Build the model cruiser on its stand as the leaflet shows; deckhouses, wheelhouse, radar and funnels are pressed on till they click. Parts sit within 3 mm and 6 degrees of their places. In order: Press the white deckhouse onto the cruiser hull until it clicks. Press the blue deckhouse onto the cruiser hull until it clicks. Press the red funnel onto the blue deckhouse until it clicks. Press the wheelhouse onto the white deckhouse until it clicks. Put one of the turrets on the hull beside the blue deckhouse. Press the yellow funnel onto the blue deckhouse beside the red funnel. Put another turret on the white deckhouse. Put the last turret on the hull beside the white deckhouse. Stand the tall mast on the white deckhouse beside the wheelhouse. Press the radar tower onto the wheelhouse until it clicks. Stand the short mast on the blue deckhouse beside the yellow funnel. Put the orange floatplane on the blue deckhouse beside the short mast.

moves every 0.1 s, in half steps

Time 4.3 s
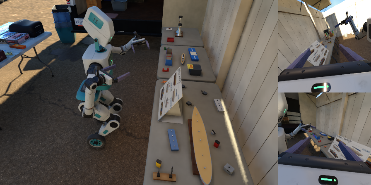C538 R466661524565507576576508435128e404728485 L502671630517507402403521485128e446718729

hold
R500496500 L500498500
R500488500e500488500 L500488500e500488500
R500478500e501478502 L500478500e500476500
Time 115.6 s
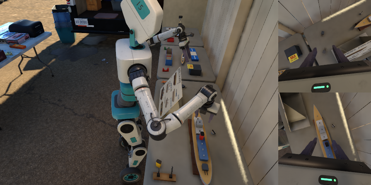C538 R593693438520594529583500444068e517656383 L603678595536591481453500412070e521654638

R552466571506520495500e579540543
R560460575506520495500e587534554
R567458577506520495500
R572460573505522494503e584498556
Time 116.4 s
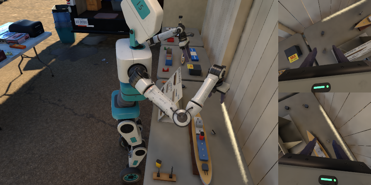C538 R617679464531591528567500426071e550661404 L603678595536591481453500412070e521654638

R513494510
hold
R500500500499500498500
hold
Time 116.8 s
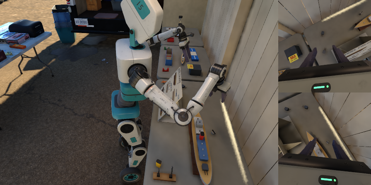C538 R618678465532591528567499426071e551661406 L603678595536591480453500412070e521654638

hold
R500500500 B500500495
B500500484
B500500469
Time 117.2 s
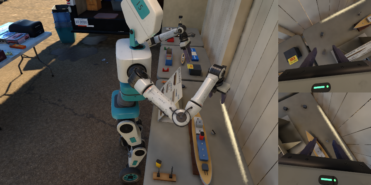C538 R617678461533591527565499424071e549661404 L605678591536591479450500413070e523654638

R499500496 L502500496 B500500455
B500500444
B500500436
B500500431
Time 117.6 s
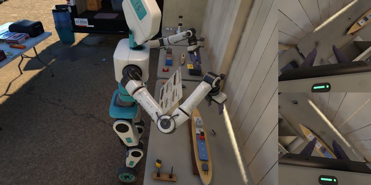C538 R605678436537591521550499413071e530661394 L617678566531591473436500424070e543654628

R499500499 B500500428
B500500430
B500500435
L500500500 B500500442
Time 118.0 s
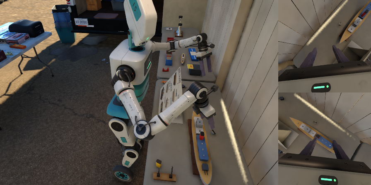C538 R588678413540590513533499406071e503661385 L625678539526591468422500437070e566654611

B500500452
R502500501 B500500465
L499500502 B500500479
R503500503 L500500504
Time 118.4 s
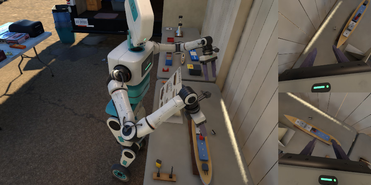C538 R576678401542590509522499402071e489661383 L627678521522591465416500446070e577654600

R503500503 L500500504
hold
hold
hold
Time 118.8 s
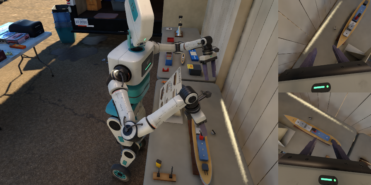C538 R577678402542591509522499402071e489661383 L627678522522591465416500446070e577654600

E504501
E523502
E554504
E584505
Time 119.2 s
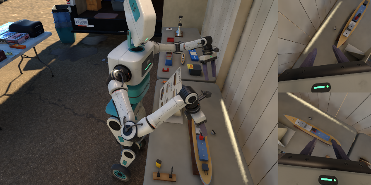C538 R577678402542591509522499402071e489661383 L627678522522591465416500446070e577654600

E600506
E596506
E571505
hold
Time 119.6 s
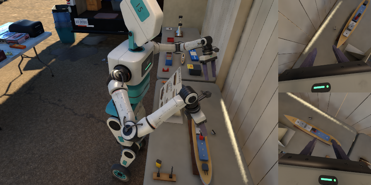C538 R577678402542591509522499402071e489661383 L627678522522591465416500446070e577654600

hold
hold
hold
hold
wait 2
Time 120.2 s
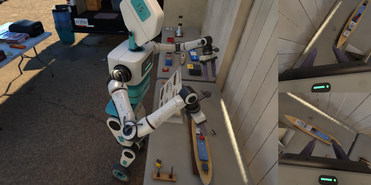C538 R577678402542591509522499402071e489661383 L627678522522591465416500446070e577654600

R491510491
R480522482502504499500
R463538470506512495500
R449552460513520493500
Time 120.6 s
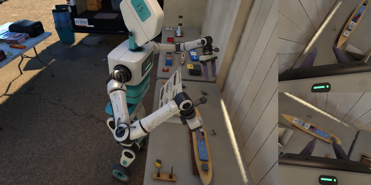C538 R571684397544589509516502401071e481663381 L627678522522591465416500446070e577654600

R444560459517524490500
R444560464521528488494
R446556470519528489500e370452495
R447554474516528491490e378394492
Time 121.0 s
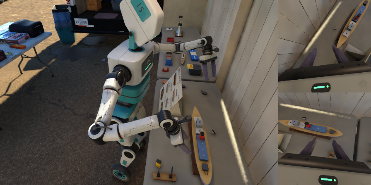C538 R559697389554584511496515401063e453660380 L627678522522591465416500446070e577654600

R446558483514530495500e408340492
R443560489510532500495
R436562497506534505500
R431566507501532512496
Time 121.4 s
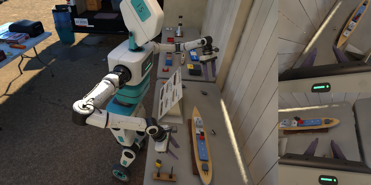C538 R547709387555584504475521406056e440627380 L627678522522591465416500446070e577654600

R431566520496530518500
R433562531492528523500
R435564537489528525500
R436568541488528524500
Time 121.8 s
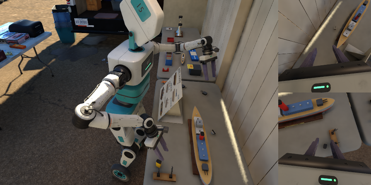C538 R531725395538592487450508414052e440632379 L627678522522591465416500446070e577654600

R447568536488522518500
R464566526493514510500
R482554513496506505500
R497536502
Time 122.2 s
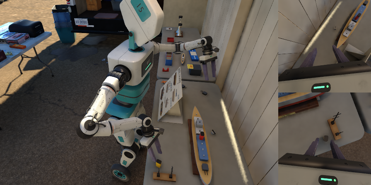C538 R524737400530593479442501418052e440652381 L627678522522591465416500446070e577654600

R503520498
R502508499
hold
hold
hold
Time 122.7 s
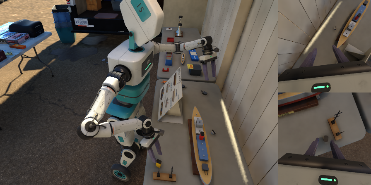C538 R524740399530593479442500418052e440654381 L627678522522591465416500446070e577654600

hold
R501506494500498500493
R500512490498494501500
R503524488500488503500
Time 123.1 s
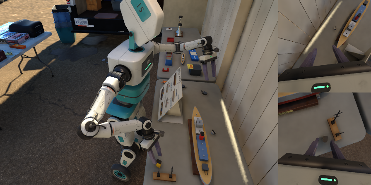C538 R524741398530593479444500417052e440654381 L627678522522591465416500446070e577654600

R508532487500484500500
R510534490500490500500
R510534493
R509526496
